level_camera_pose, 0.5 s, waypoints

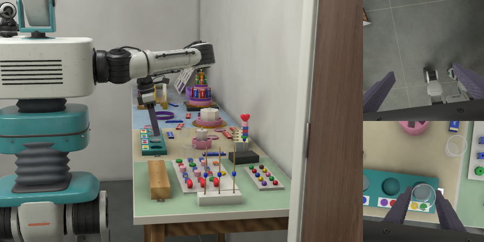R -103 466 1685, 20 98 2, 10 0 -100, 49. L -655 245 1643, 0 100 0, 99 0 13, 128. Base. Camera 556, 0 24 97, 100 0 0
R474616671520598502510500400049 L336561661500600500599500513128 B500500500

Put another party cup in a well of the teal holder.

R474619672520598503510500401046
